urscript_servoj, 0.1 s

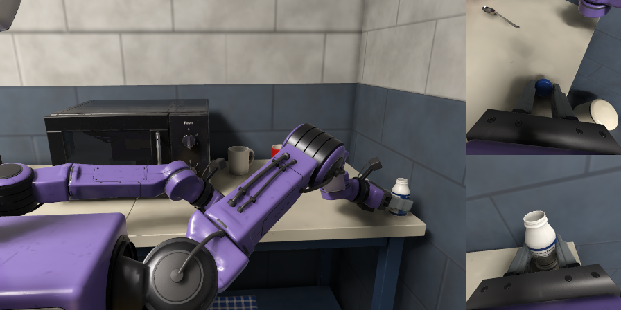R joints 137 46 -12 69 44 63 102, 493 -809 40, 7 -95 -29, -100 -7 0, 42. L joints 98 -21 83 60 73 41 13, 476 -360 21, 31 -72 -62, -92 -39 0, 32. Torso joints 604. Camera -300 -292 423, 96 -6 -29, -7 -100 0
servoj([2.3848, 0.8102, -0.2073, 1.2004, 0.7638, 1.1056, 1.7764]) # right
rq_move(140) # right
servoj([1.7155, -0.3693, 1.4460, 1.0497, 1.2715, 0.7219, 0.2216]) # left
rq_move(167) # left
set_torso([0.604])

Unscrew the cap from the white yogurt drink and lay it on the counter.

servoj([2.3839, 0.8131, -0.2009, 1.1927, 0.7755, 1.1009, 1.7640]) # right
rq_move(51) # right
servoj([1.7154, -0.3702, 1.4460, 1.0484, 1.2718, 0.7220, 0.2209]) # left
rq_move(118) # left
